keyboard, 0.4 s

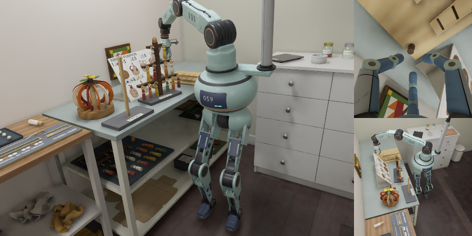R -114 366 1945, -8 100 5, -24 3 -97, 41, tips 0 -29 146, 25 14 147, -25 14 147. Base. Camera 1283, -3 40 92, 100 7 0

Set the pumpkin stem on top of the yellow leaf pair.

> a22 f53 w8 q1
